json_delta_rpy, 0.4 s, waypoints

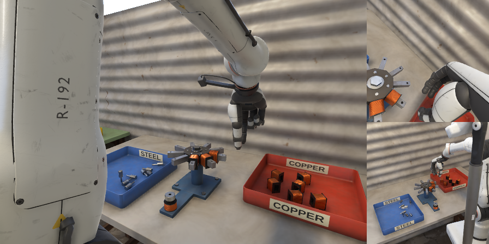R 630 95 185, 0 -1 -100, 92 38 0, 35, tips 21 39 177, 34 95 178, 9 95 178, -14 57 94, -31 56 84. Base. Camera 33 -207 414, 71 66 -24, 67 -74 -3

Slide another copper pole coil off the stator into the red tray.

{"arm": {"position": {"x": -22.2, "y": 91.7, "z": -0.4}, "rotation": {"roll": 0.6, "pitch": 0.3, "yaw": -2.4}, "grip": 0.26, "thumb": {"thumb_x": 0.1, "thumb_y": 0.0, "thumb_z": 0.0}, "index": {"index_x": 0.0, "index_y": -0.7, "index_z": 0.0}, "middle": {"middle_x": 0.0, "middle_y": 0.1, "middle_z": 0.0}, "ring": {"ring_x": -0.1, "ring_y": 0.5, "ring_z": -0.1}, "little": {"little_x": 0.1, "little_y": 0.2, "little_z": -0.3}}, "base": {"forward": 0.1, "left": 0.1, "turn_left": 0.0}}
